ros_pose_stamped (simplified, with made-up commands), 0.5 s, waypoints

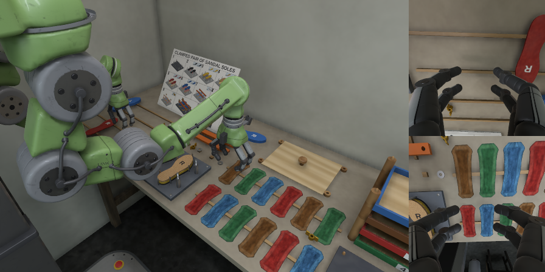R 468 -264 126, 1 0 -100, -1 -100 0, 57, tips 18 -36 138, 18 37 137, -18 37 137, -18 -37 137. L 415 289 70, 0 -1 -100, -1 100 -1, 56, tips 19 36 147, 18 -36 146, -18 -36 146, -18 36 146. Base. Camera -74 -647 709, 59 55 -59, 67 -74 -1
right_pose: {position: {x: 0.4685, y: -0.2637, z: 0.1257}, orientation: {x: 1.000, y: -0.005, z: 0.003, w: 0.000}}
right_gripper: {position: 0.0573}
right_thumb: {thumb_x: 0.0183, thumb_y: -0.0364, thumb_z: 0.1378}
right_index: {index_x: 0.0184, index_y: 0.0369, index_z: 0.1373}
right_middle: {middle_x: -0.0184, middle_y: 0.0369, middle_z: 0.1371}
right_ring: {ring_x: -0.0184, ring_y: -0.0368, ring_z: 0.1369}
left_pose: {position: {x: 0.4147, y: 0.2889, z: 0.0695}, orientation: {x: 0.005, y: -1.000, z: 0.005, w: 0.000}}
left_gripper: {position: 0.0560}
left_thumb: {thumb_x: 0.0186, thumb_y: 0.0365, thumb_z: 0.1471}
left_index: {index_x: 0.0184, index_y: -0.0355, index_z: 0.1463}
left_middle: {middle_x: -0.0184, middle_y: -0.0358, middle_z: 0.1461}
left_ring: {ring_x: -0.0184, ring_y: 0.0358, ring_z: 0.1462}
base: {forward: 0.0000, left: 0.0000, turn_left: 0.000}

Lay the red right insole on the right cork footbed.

right_pose: {position: {x: 0.4684, y: -0.2634, z: 0.1257}, orientation: {x: 1.000, y: -0.005, z: 0.003, w: 0.001}}
right_gripper: {position: 0.0564}
right_thumb: {thumb_x: 0.0183, thumb_y: -0.0364, thumb_z: 0.1379}
right_index: {index_x: 0.0184, index_y: 0.0373, index_z: 0.1375}
right_middle: {middle_x: -0.0184, middle_y: 0.0370, middle_z: 0.1370}
right_ring: {ring_x: -0.0184, ring_y: -0.0371, ring_z: 0.1372}
left_pose: {position: {x: 0.3680, y: 0.4152, z: 0.0392}, orientation: {x: 0.002, y: -1.000, z: 0.000, w: 0.001}}
left_gripper: {position: 0.0563}
left_index: {index_x: 0.0184, index_y: -0.0359, index_z: 0.1463}
left_middle: {middle_x: -0.0184, middle_y: -0.0362, middle_z: 0.1461}
left_ring: {ring_x: -0.0184, ring_y: 0.0361, ring_z: 0.1463}
base: {forward: 0.0000, left: -0.0001, turn_left: 0.000}
